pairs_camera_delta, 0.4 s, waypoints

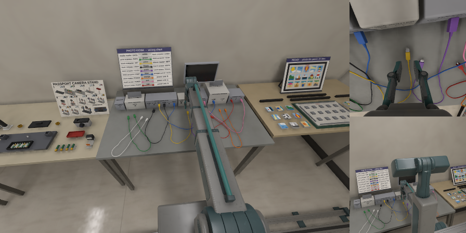R 107 -78 1073, 0 66 76, 100 -1 0, 29. Base. Camera 1659, 0 -68 -73

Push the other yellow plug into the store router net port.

position x=+2 y=+38 z=+42 rotation rx=+0.0 ry=-1.5 rz=-0.9 | base forward=+0 left=+0 turn_left=+0.0
